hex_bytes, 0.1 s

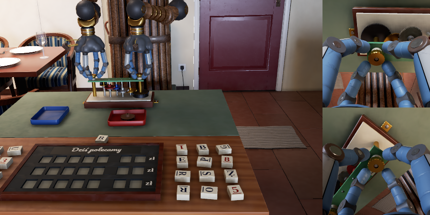R -323 438 1513, 0 100 0, 18 0 98, 38, tips 0 -29 179, 29 0 179, 0 29 179, -29 0 179. L -110 439 1504, 0 100 0, -72 0 -69, 37, tips 0 28 178, 29 0 179, 0 -29 178, -29 0 179. Base. Camera 1337, -1 37 93, 100 3 0

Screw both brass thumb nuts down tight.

8008008007FE8007F1CF88008198007E78018008007D77FF8228047FD8008008008027FF7F1D058007ED8007EE8008007FD81B80381D802800800800800
